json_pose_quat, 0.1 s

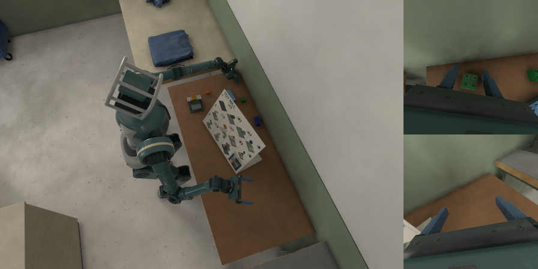R 455 -504 189, 81 -33 -48, -37 -93 1, 110. L 720 317 24, 66 -25 -71, -36 -93 0, 54. Base. Camera 147 -725 1503, 11 42 -90, 96 -29 -2
{"right": {"position": [0.455, -0.504, 0.189], "rotation": [0.101, 0.845, -0.157, 0.501], "gripper": 0.110}, "left": {"position": [0.720, 0.317, 0.024], "rotation": [0.069, 0.908, -0.167, 0.378], "gripper": 0.054}, "base": [0.000, 0.000, 0.000]}

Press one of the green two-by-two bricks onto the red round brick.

{"left": {"position": [0.720, 0.317, 0.025], "gripper": 0.014}}
